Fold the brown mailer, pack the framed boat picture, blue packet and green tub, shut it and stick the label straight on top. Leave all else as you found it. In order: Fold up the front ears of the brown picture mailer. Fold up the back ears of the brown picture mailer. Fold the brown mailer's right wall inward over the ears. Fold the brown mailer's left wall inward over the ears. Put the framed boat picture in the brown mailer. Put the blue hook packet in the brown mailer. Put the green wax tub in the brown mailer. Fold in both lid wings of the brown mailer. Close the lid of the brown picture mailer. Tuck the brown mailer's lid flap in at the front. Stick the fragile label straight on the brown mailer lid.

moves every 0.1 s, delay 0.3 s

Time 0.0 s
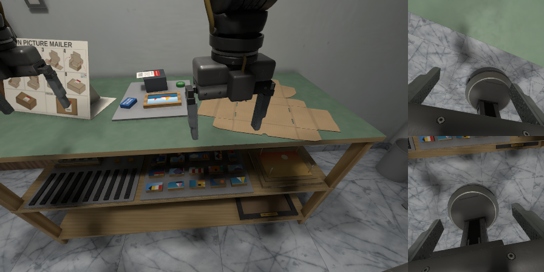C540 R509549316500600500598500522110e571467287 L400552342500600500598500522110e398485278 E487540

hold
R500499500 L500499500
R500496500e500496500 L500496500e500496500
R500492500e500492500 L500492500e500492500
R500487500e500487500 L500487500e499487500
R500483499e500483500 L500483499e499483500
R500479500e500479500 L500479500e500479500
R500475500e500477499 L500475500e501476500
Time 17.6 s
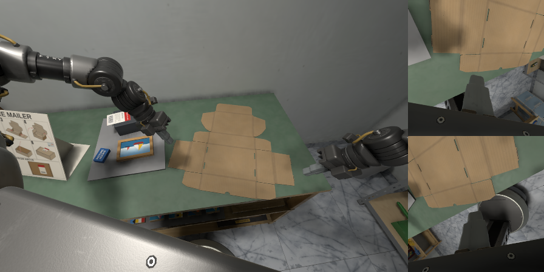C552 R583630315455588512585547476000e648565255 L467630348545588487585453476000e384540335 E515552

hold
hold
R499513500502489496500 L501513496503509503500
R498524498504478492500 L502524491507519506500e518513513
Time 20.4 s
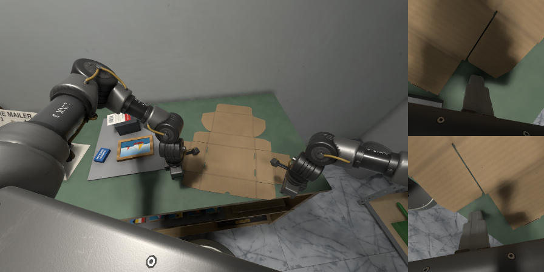C552 R580675316500600500551500586000e625580285 L472675335500600500518500402000e426567350 E515552

R500504501 L500504499
R500503500 L499503500
hold
hold
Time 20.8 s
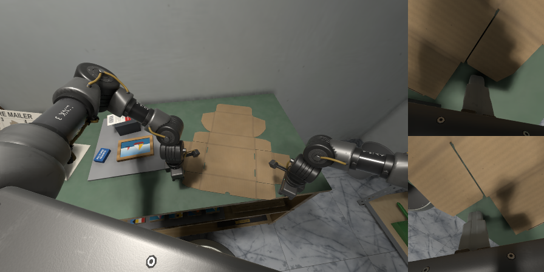C552 R580678316500600500550500586000e625581286 L471678335500600500518500402000e426569349 E515552

R497502500 L503501500
R493501501 L506501499
R490501501 L509501499
R490501501 L509500499
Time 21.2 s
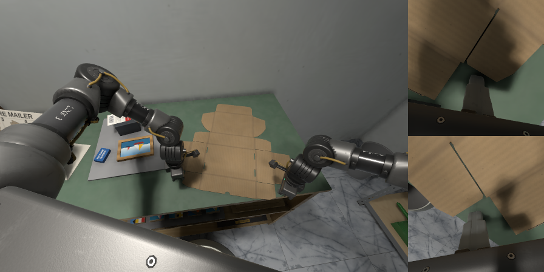C552 R580678316500600500550500586000e625581286 L471678335500600500518500402000e426569350 E515552

R494500501 L507499499500500499500
R495498501 L505497499
R494495501 L505494500
R493492501 L506492500
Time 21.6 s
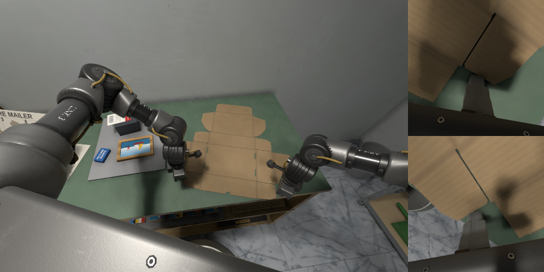C552 R578678316501600500551500586000e623581287 L474678335499600500518501402000e429570350 E515552

R492489502 L507490499
R491488502 L509488498
R490487502 L511487498
R488487502 L512486498
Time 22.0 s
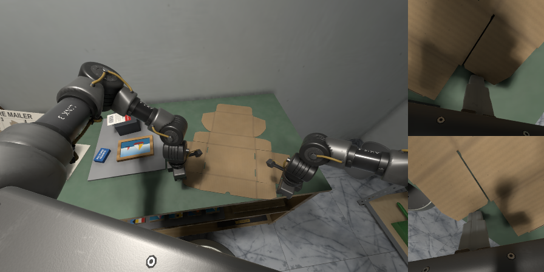C552 R577675316501600500550500586000e623580288 L474676335498600501518501402000e429568350 E515552

R486487502e496488508 L514486498
R484487503e496483510 L516486498
R482487503500499505500e497485508 L518487497499500495500
R479489504501499507500 L521489497499500493500
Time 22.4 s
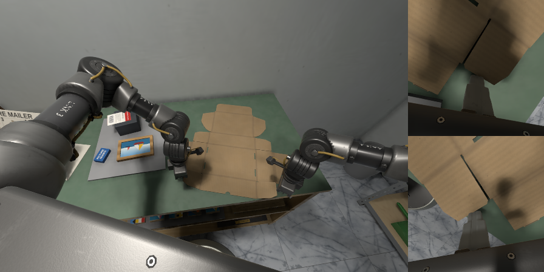C552 R576670317502600500551499586000e622577290 L475670334498600501518501402000e430565351 E515552

R477492504501500510500 L523492496498500490500e495496500
R477494504502500512500 L523494497498500488500
R476498504502500513500 L524497497498500487500
R476497505502500513500 L525496497498500487500
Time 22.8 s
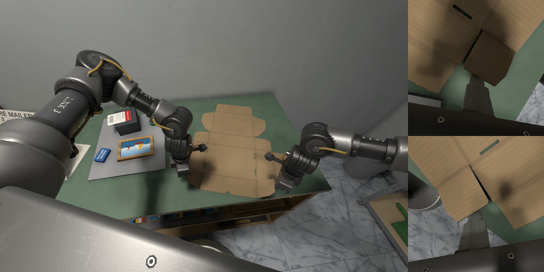C552 R571665318497600501550501587000e622572292 L481665334503600500518499402000e431561352 E515552

R471499504502500513500e504515491 L529498495498500486500
R467501505503500513500 L533501494498500486500
R466507505503500513500 L534507494498500486500
R468512506502500513500 L532512495498500487500
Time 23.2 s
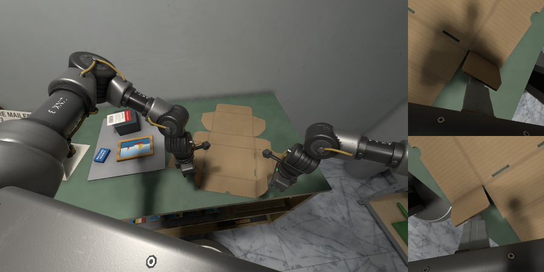C552 R561664319480598503549507587000e624575288 L490664332520598497517494402000e426564350 E515552

R474517505502500513500 L526518496498500488500
R479520503502500511500 L521520497498500489500
R486520502501500507500 L514520497e500521494
R490518501 L510518498e505513497
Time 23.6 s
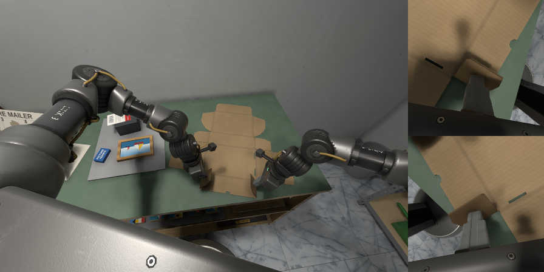C552 R550667321466594506548512587000e623581287 L501667330534594494515489402000e425570349 E515552

R495514501 L505514499500500499500
R498510500 L503510499
R499506500 L501505500
hold
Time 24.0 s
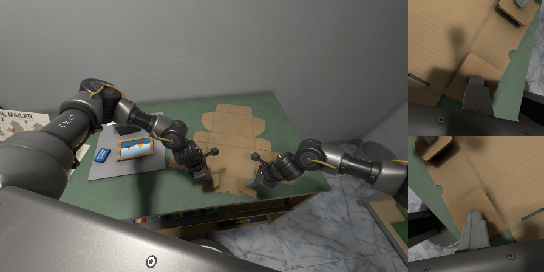C552 R544675322458591507546515587000e620590285 L507675329542591493514486402000e425579347 E515552

hold
R498506489500503500500 L500505493499503500500
R496506478500506500500 L499505485500506500500
R495506467499508500500 L498505479500508501500
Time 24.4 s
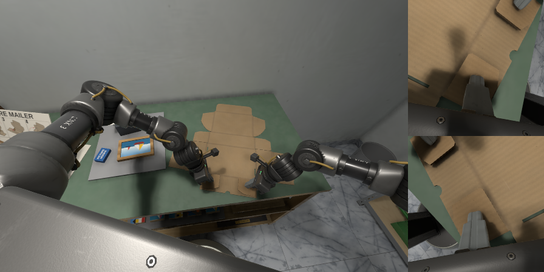C552 R544675323458591507547515587000e621590285 L507675329542590493514486402000e425580347 E515552

R495506466498507501500 L499505478499508501500
R497506477499505501500 L500505485
hold
hold
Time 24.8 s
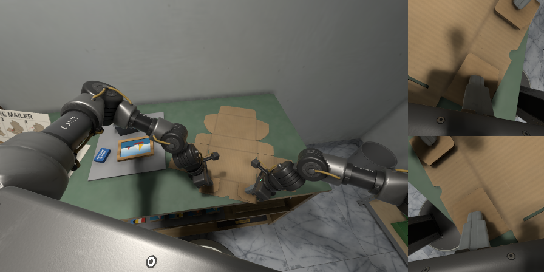C552 R543675314459590512554514583000e624593279 L506675324541591490506487401000e426580347 E515552

L500505498
hold
R506496500498500497500e499489509 L495495504500500503500
R518479506496499492500e500473518 L487478514502500508500
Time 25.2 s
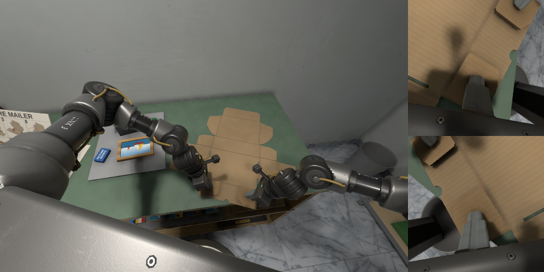C552 R543675312459590513556514582000e625594277 L506675322541591489504486401000e426580347 E515552

R533467517496499488500e502460523 L480466531503500512500
R543467528496500486500 L478467545504500513500
R548477534496500487500 L477478554503500514500e509461508
R549485540496500487500 L478486559503500513500e512466506
R548493543496500488500 L480493562503500512500
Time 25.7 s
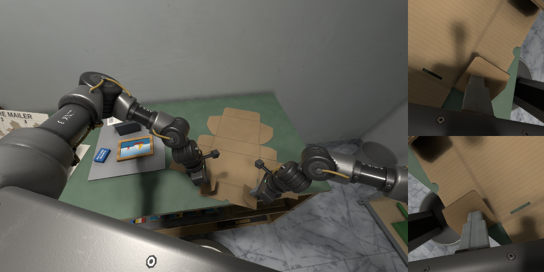C552 R551667315468594509557511582000e626582284 L501667329532594492506489401000e427568350 E515552

R546501545497500489500 L483501562503500510500
R544506547498500491500 L486506562502500509500
R542509548498500492500 L487510563502500508500
R541512548498500492500e469495523 L489512562503500508500
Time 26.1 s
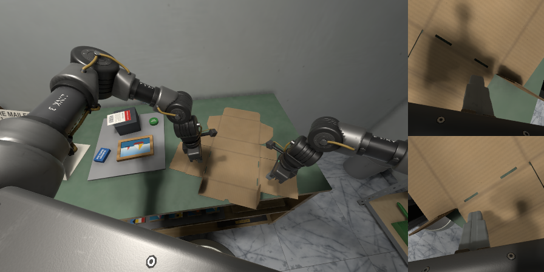C552 R569661330484599504558506581000e623572291 L493661352516599496507495400000e432558351 E515552

R541514548498500492500e460497527 L489515562503500508500
R534518540499500493500 L491518551503500507500
R523522526500500495500 L494522533
R511519512501500497500 L497519515502500502500
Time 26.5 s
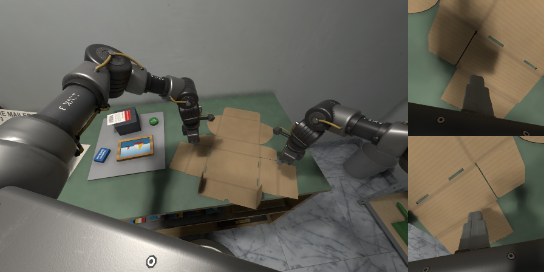C552 R583665346492600501558504581000e616571297 L489665373507600498507497400000e440559351 E515552

R504511503501500498500 L499511504
hold
hold
L500501500500500500500
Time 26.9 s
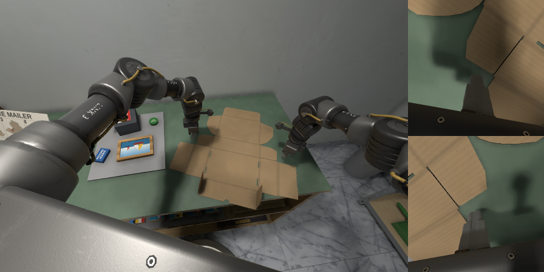C552 R593673357499600500559501581000e602574303 L487673387501600500507500400000e452567348 E515552

hold
hold
R499505503 L500504500
R499509506500499500500 L499508500500499500500
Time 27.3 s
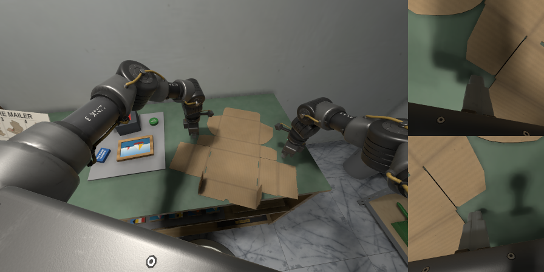C552 R594673357499600500559500581000e602575304 L487673388500600501507500400000e453568349 E515552

R498511506 L499511500
R499508503 L500509501
R498507501 L501507500
R499505500 L502505500
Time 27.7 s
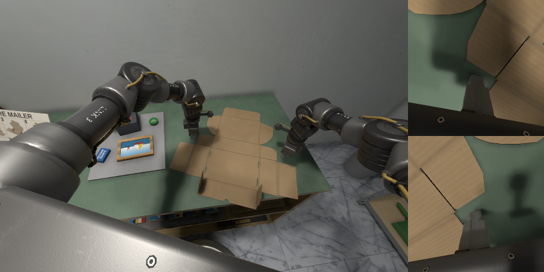C552 R593675359499600500558500581000e597577305 L487675388500600500508500400000e453570348 E515552

R496503500 L504503498
R494501501 L506502498
R491501502 L508501498
R492501502 L507501498
